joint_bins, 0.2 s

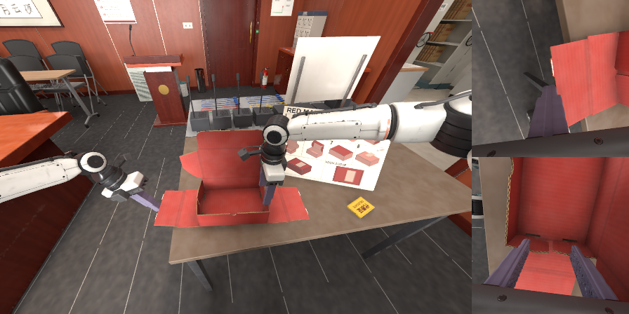R joints 98 29 -113 94 96 -71 -27, 475 -131 83, 0 0 -100, 100 -1 0, 68. L joints 80 56 -103 83 112 -59 16, 484 268 14, -1 -41 -91, -2 -91 41, 0. Torso joints 377. Base. Head -4 42. Camera 151 -5 553, 74 -5 -67, -7 -100 0

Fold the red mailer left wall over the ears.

128 128 128 128 128 128 128 138 132 130 131 133 130 124 132 1 128 128 128 128 128 128
